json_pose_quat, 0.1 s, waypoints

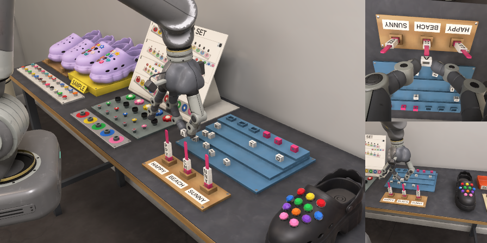R 480 52 145, 0 0 -100, -40 92 0, 14, tips 0 -20 176, 30 111 168, 0 18 178, -30 111 168. Base. Camera 277 -920 666, 18 87 -45, 97 -23 -7
{"arm": {"position": [0.480, 0.052, 0.145], "rotation": [0.001, -0.202, 0.979, -0.001], "gripper": 0.014, "thumb": [0.000, -0.020, 0.176], "index": [0.030, 0.111, 0.168], "middle": [0.000, 0.018, 0.178], "ring": [-0.030, 0.111, 0.168]}, "base": [0.000, 0.000, 0.000]}

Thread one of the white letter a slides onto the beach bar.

{"arm": {"position": [0.481, 0.053, 0.140], "rotation": [0.000, -0.202, 0.979, -0.001], "gripper": 0.001, "thumb": [0.000, -0.017, 0.175], "index": [0.030, 0.110, 0.167], "middle": [0.000, 0.013, 0.177], "ring": [-0.030, 0.111, 0.167]}, "base": [0.001, 0.000, 0.000]}
